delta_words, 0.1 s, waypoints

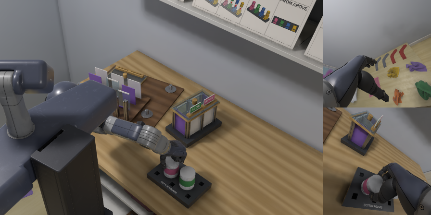R 53 1204 1052, -1 100 0, 83 1 56, 35, tips 15 12 125, 15 77 125, 6 45 62, -10 43 56, -22 42 51. L -764 955 1070, 0 100 0, 85 0 -53, 96, tips 15 12 123, 21 -106 124, 4 -106 125, -13 -107 122, -28 -104 102. Base. Camera 1292, 1 66 75, 100 -1 0

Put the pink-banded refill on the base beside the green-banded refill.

R near 1 tipright 1 open 3t500497500i500502500m500499501r500500500l501499501 L right 0 tipaway 0 B500500500
